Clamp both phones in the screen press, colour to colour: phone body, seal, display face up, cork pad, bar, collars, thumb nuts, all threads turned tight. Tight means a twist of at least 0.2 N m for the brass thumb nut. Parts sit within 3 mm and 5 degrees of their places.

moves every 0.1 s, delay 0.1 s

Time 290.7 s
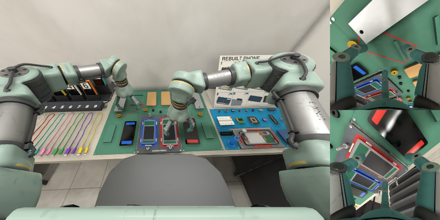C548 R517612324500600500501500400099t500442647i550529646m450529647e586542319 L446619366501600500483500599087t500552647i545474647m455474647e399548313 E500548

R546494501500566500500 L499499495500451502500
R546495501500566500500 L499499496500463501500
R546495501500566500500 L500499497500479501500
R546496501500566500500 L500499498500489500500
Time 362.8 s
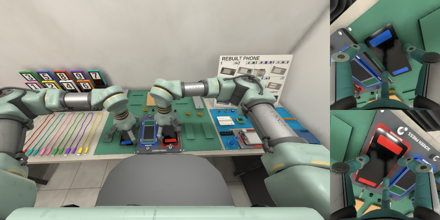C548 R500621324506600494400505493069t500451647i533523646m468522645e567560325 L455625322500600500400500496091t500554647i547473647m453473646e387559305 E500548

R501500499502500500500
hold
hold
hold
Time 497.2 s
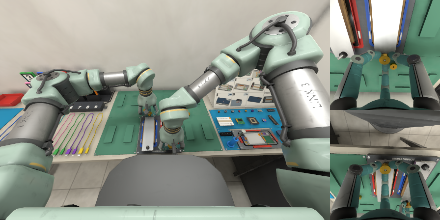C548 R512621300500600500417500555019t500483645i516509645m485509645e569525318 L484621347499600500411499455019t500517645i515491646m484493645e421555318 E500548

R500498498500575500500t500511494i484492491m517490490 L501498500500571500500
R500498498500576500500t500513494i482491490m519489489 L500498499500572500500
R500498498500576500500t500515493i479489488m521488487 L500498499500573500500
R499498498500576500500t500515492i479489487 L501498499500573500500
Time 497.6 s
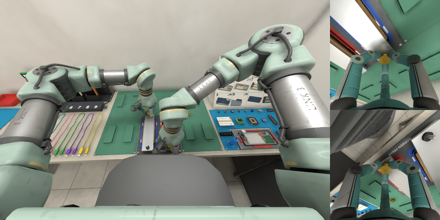C548 R512621300501600500483500598019t500483645i516509645m485508645e571532319 L484621347499600500404499529019t500517645i515491646m485492645e421550318 E500548

R499498499501577500500 L501498499500573500500t500487494i483512490
R499498499501577500500t500514493i480490488m520489488 L501498499500573500500
R499498499501577500500 L500498499500573501500
R499498499500577500500 L500498499500573501500
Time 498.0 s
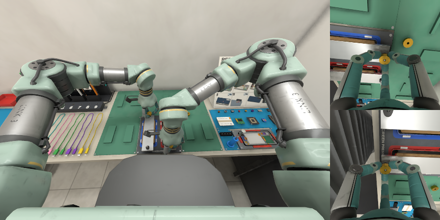C548 R512621300501600500562500579018t500483645i516509645m485508645e574539320 L484621347500600500455500589019t500517646i516491646m485492645e422546318 E500548

R499498500500577500500 L500498499500573501500
R499498500500577500500 L500498499500573500500t500488494i484511490m515506492
R500498500501576500500t500513493i481490489m519490488 L500498499500573500500
R500498500501576500500 L500498499500573500500
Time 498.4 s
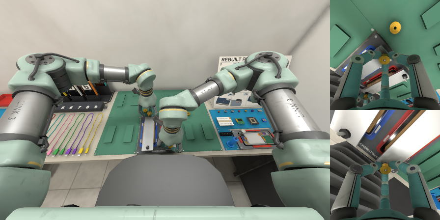C548 R511621300500600499600500506018t500483645i516509645m485508645e576547321 L484621347499600501532500595019t500517645i516491646m485492645e423542318 E500548

R500498500501576500500 L500498499500572501500
R500498500500577500500 L500498499500572501500
R500498500500577500500 L500498499500572501500
R501498500500577500500 L500498499499573500500
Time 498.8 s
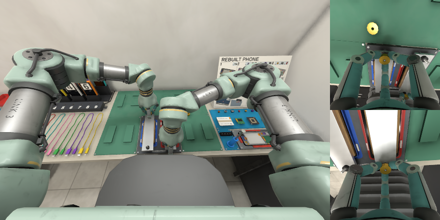C548 R511621300500600500571500430019t500483645i516509645m485509645e578555321 L484621347499600501590500543019t500517645i515491646m485492645e424539318 E500548

R501498500500577500500 L500498499499573500500
R501498500500576500500 L500498499500573500500
R501498499500576500500 L500498499500573500500
R501498499500576500500 L500498500500573501500
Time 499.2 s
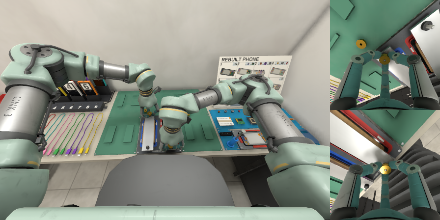C548 R511621301499600500495500400019t500484645i516509645m485509645e578564321 L484621347500600500594500465019t500517645i515491646m484492645e425537318 E500548

R501498499500577500500 L500498500500573501500i485512490m516505492
R501498499500577500500e499531495 L500498500500573501500
R501498498500577500500i479490488m520490488 L500498500500573500500
R501498498500576500500 L500498500500573500500
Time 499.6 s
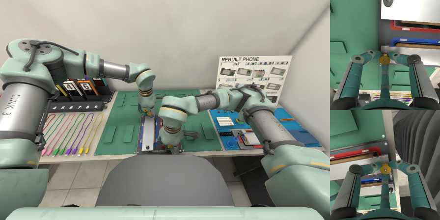C548 R512621301500600500422500437019t500484645i516509645m486509645e578573319 L484621347500600500540501409019t500517646i516492646m485492645e426535317 E500548

R501498498500564500500t500508496i485494493m513493493 L500498500500573500500
R500498498500541500500t500509496i485494492m514493492 L500498500500573500500
Rt500511495i482493491m517491491 L501498499500561500500t500487494i483511490m516505492
R500498499500506500500t500513494i480491489m519490489 L501498499500540500500
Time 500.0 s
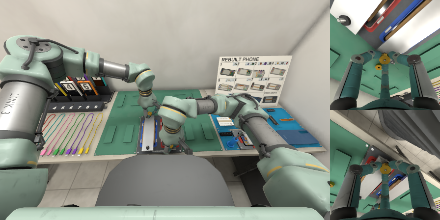C548 R512621301500600500400500497019t500483645i516509645m485509646e577579318 L484621347500600500463500407019t500517646i516492646m485491645e426533317 E500548

Rt500514493i480491488m520489488
Rm520490488
Rt500513493
Rt500508496i486495493m513494493
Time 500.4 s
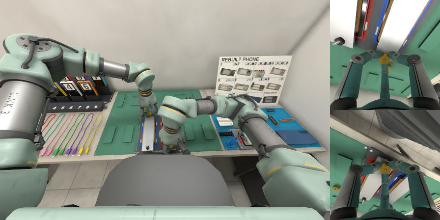C548 R512621301500600500400500500019t500483645i516509645m485508645e577579318 L484621347500600500441500419019t500517646i516492646m485491645e426533317 E500548

Rt500506497i490496495m510496495 Lt500490495i487508493m512504494
Rt500502499i496499499m504498499 Lt500497498i495503498m504502498
Rt500499500i501500500m499500500 Lt500501500i501500500m499500500
Rt500498500i501501500m498501500 Lt500502500i502499500m498499500
Rt500497500i502502500m498501500 Lt500503500i503498500m498498500
Rt500497500i502502500m498501500 Lt500503500i503498500m497498500
Lm498498500
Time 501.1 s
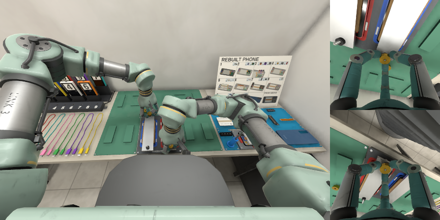C548 R512621301500600500400500500025t500480645i519511646m483510646e577579318 L484621347500600500441500419025t500521646i519490646m483490645e427533317 E500548

Rt500498500i502501500m497502500 L500499499t500502500i502499500
Rt500497501m497502500 Lt500502500i502498500m498499501
Ri502501500m497502500 Lt500502500m498499501
R500499499500496500500t500498501 L500499499500496500500m498499501
